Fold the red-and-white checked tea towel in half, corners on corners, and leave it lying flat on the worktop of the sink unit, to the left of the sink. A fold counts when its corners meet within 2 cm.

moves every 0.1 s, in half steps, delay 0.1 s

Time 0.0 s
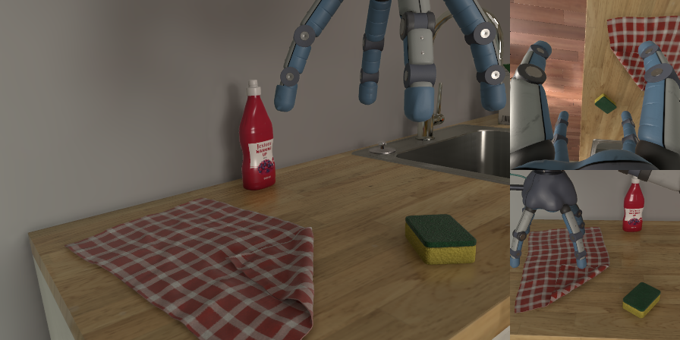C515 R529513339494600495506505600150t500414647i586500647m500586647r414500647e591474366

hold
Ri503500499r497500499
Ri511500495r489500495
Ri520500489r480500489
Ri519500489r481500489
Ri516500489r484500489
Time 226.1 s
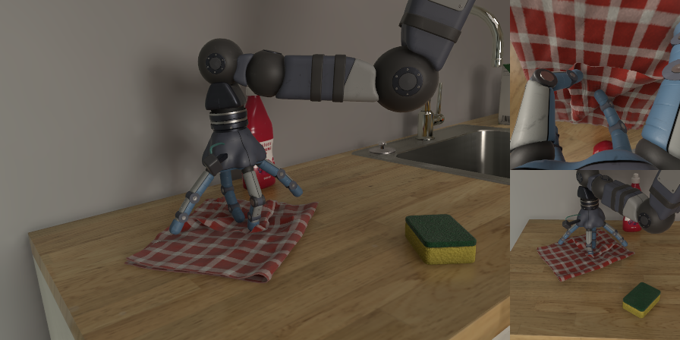C515 R493568417505600499451503587029t500465647i615500629m499510646r386500629e555515404

hold
hold
hold
hold
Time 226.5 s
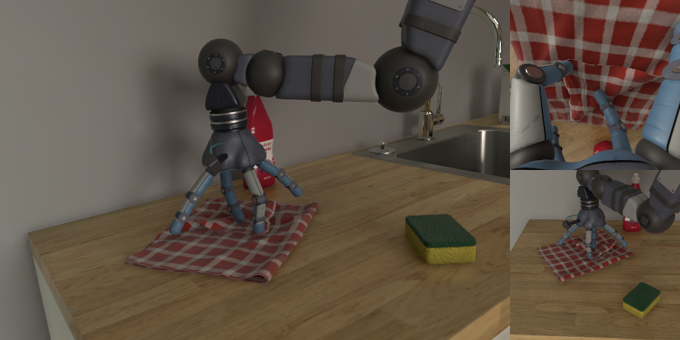C515 R493568417505600499451503587048t500445647i615500629m499509645r386500629e555515404

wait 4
Rt500518500
hold
hold
hold
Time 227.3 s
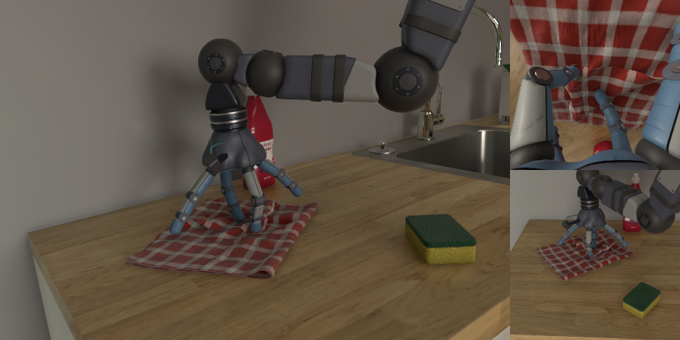C515 R493568417505600499451503587032t500462647i615500629m499510645r386500629e555515404

hold
Rt500501500
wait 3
R500502500497500490500
R500502500497500484500
R500502500497500488500
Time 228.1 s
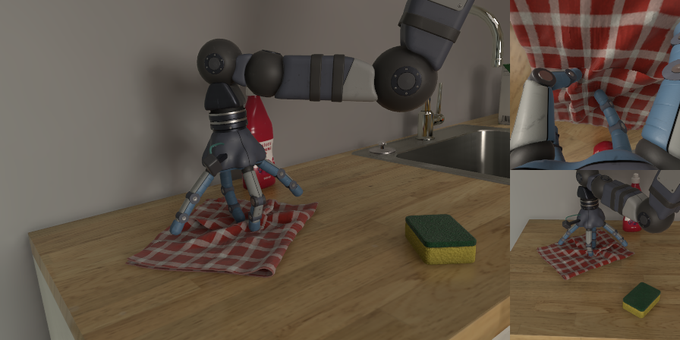C515 R493568417510599498451507587031t500463647i615500629m500509645r386500629e551513405

hold
hold
hold
Rt500475500
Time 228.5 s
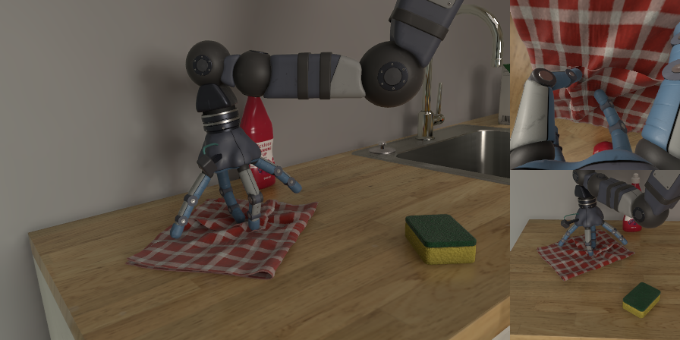C515 R493568417513599497451509587030t500463647i615500629m500509645r386500629e550513405

Rt500471500
Rt500475499
hold
hold
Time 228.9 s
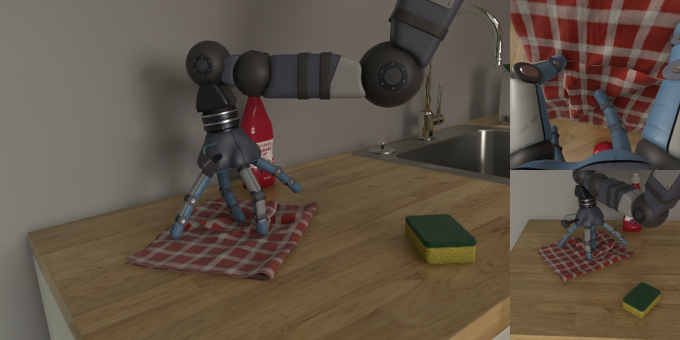C515 R493568417513599497451509587060t500433647i615500629m500509645r386500629e550513405

hold
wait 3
R502486498503500508500
R504472496503500516500
R511472485503500516500
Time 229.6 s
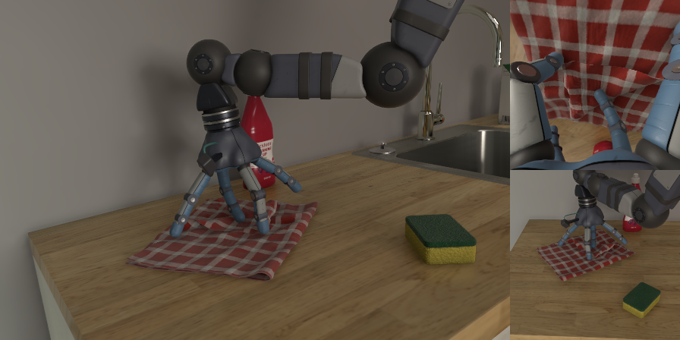C515 R493565417509600498451506587063t500432647i615500629m500511646r386500629e553514404

R516480475503500514500
R522488466503500510500
R524494462501500508500
R520498465500500506500
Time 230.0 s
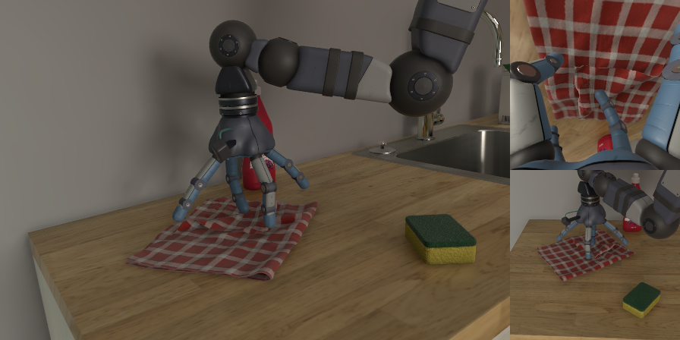C515 R497562411500600500450499587063t500432647i615500629m500511646r386500629e562517401

R518498471500500504500
R509498483
hold
hold
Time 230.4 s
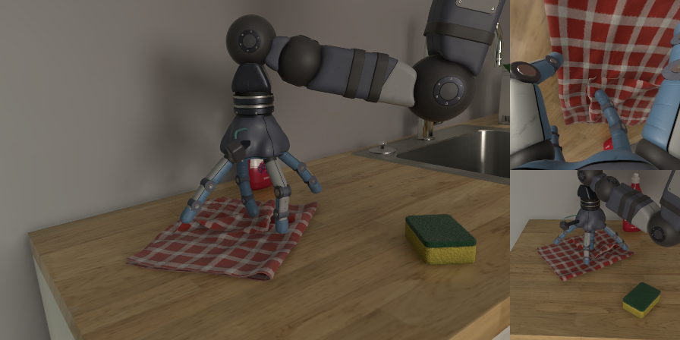C515 R499561406497600501450498587063t500432647i615500629m500511646r386500629e565518400

hold
Rt500515500m500508500
Rt500528501
Rt500525501m500508500
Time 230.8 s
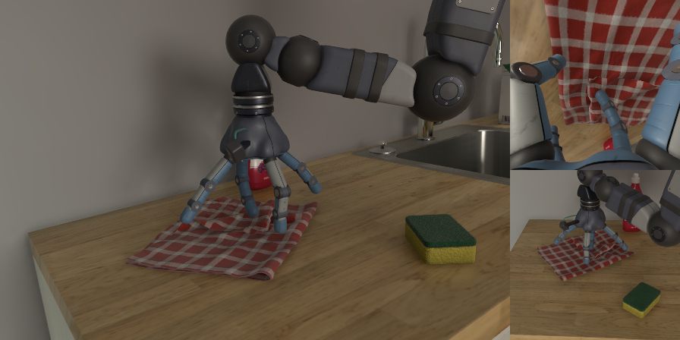C515 R499561406497600500450498587053t500447647i615500629m500516646r386500629e565518400

Rt500522500m500508500
Rt500517499m500509500
Rt500511499m500509500
hold
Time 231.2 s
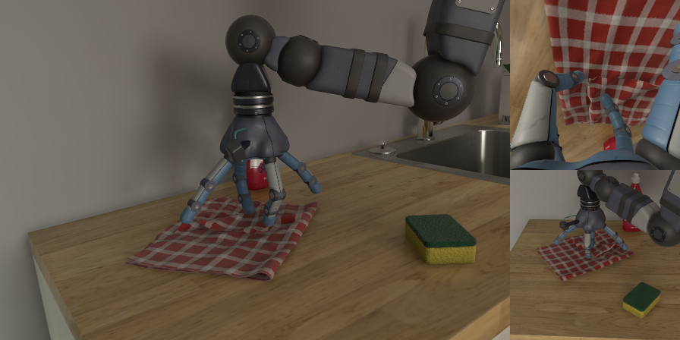C515 R499561406497600500450498587039t500472647i615500629m500527646r386500629e565518400

hold
hold
hold
R502510498
R502518496
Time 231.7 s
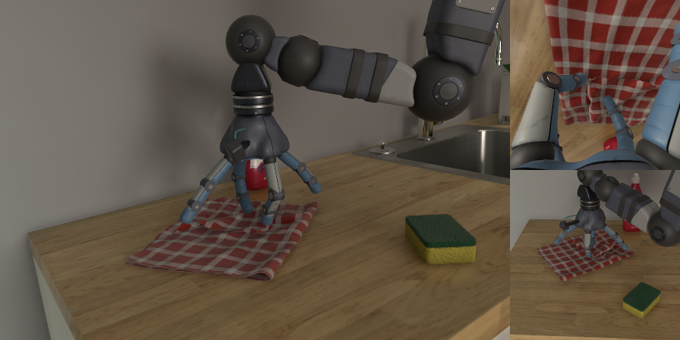C515 R499561406497600500450498587041t500472647i615500629m500529646r386500629e565518400

R502522496500500498500
R500522498
R500520498
R500518500
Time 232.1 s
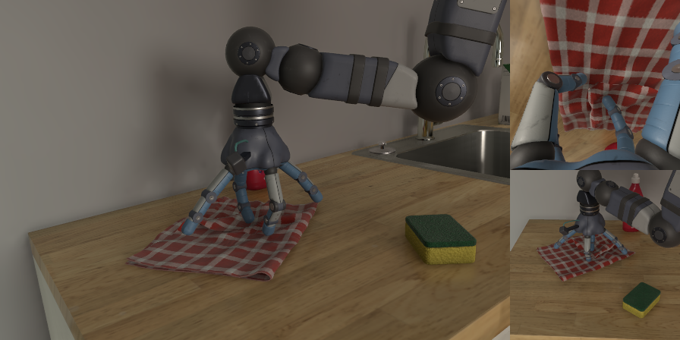C515 R500566405498600500450499587041t500472647i615500629m500529646r386500629e566518400

R500512500
R500504500
hold
hold
Rt500509500
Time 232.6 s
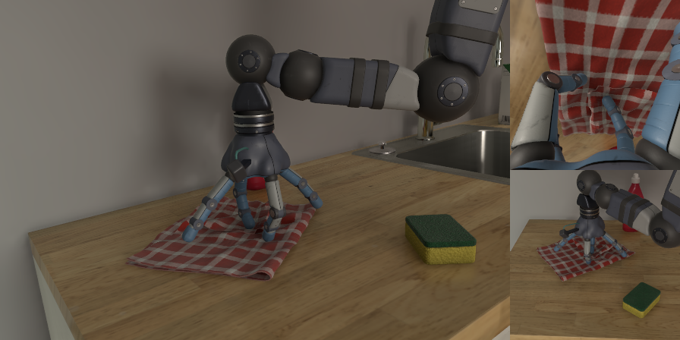C515 R500568405498600500450499587040t500473646i615500629m500529646r386500629e566518400

hold
hold
hold
hold
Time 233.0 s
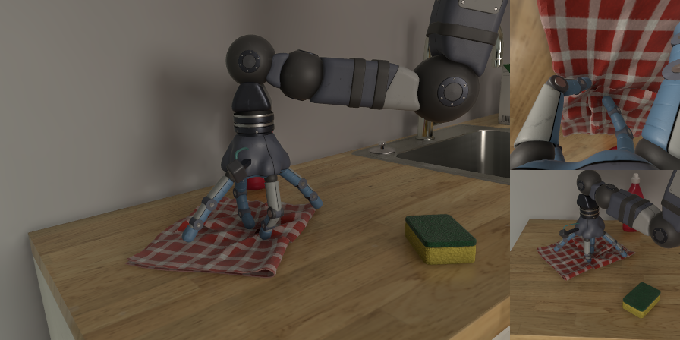C515 R500568405498600500450499587030t500482646i615500629m499529646r386500629e566518400

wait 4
Rt500508501m501495501
hold
hold
Rm500498500
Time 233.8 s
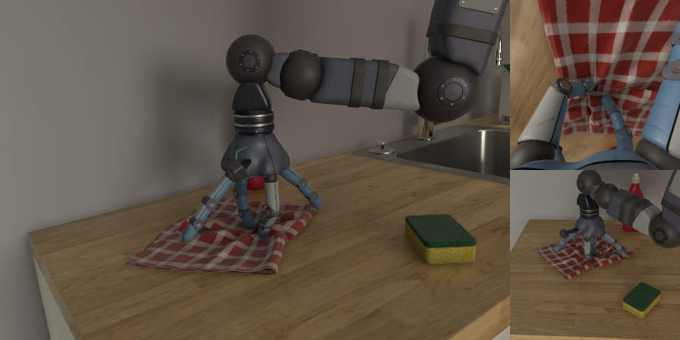C515 R499568405498600500450498587019t500490647i615500629m500525647r386500629e566518400

hold
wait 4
Rt500490498
hold
Rt500488499
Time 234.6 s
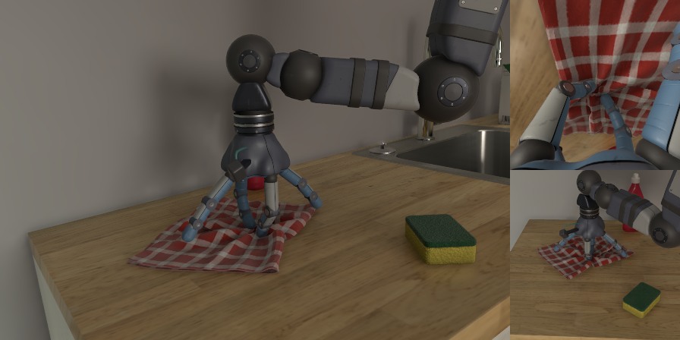C515 R499568405498600501450498587022t500486645i615500629m500524646r386500629e566519400

Rt500482502
Rt500484502
hold
hold
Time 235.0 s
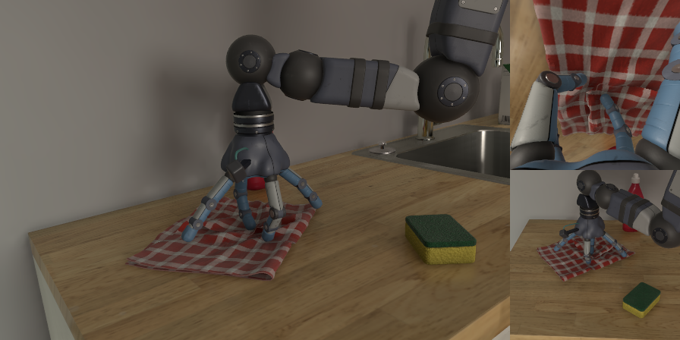C515 R499568405497600501450498587039t500469646i615500629m500523646r386500629e566519400

hold
hold
R502490500
R502478500498502500500
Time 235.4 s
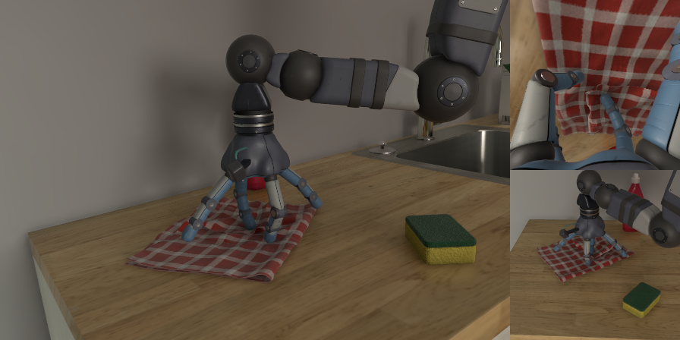C515 R500566405498600500451499587042t500465647i615500629m500524646r386500629e566518400

R498470502498510502500
R498472502500516502500
R500484502500512502500
hold
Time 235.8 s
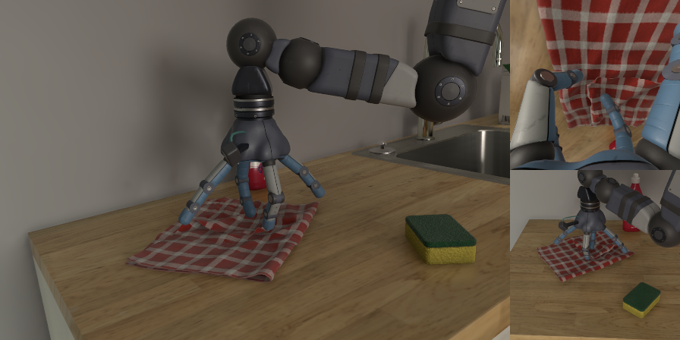C515 R499562405496600500458498591043t500465647i615500629m500524646r386500629e566518400

R500500500
hold
R500500500t500515500m500492501
Rt500511503
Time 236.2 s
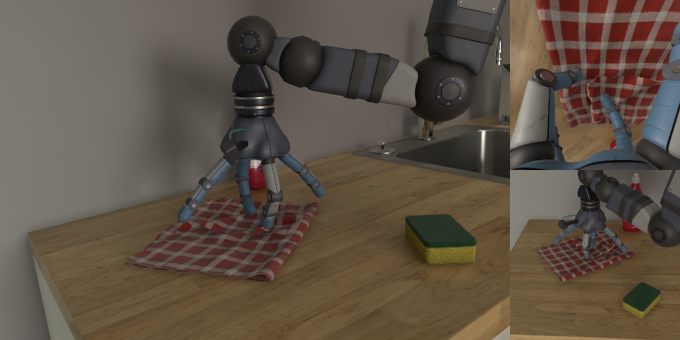C515 R499561405496600500458499591032t500473647i615500629m500521647r386500629e566518400

Rt500513502m500492501
Rt500513499m500491499
hold
hold
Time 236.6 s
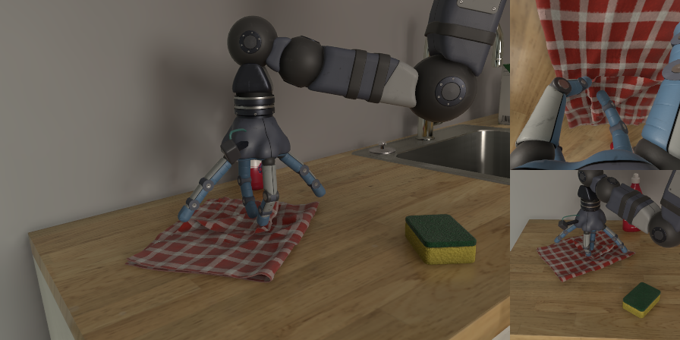C515 R499562406496600500458499591008t500487647i615500629m500511647r386500629e566518400

hold
hold
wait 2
R500508498500504498500
R498516496500508496500
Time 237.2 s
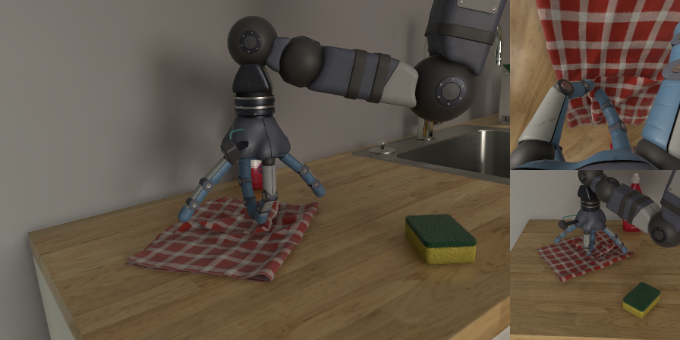C515 R499562405497600500459499591006t500488647i615500629m500510647r386500629e566518400

R498520496
R498518498
R502510500
R500504500
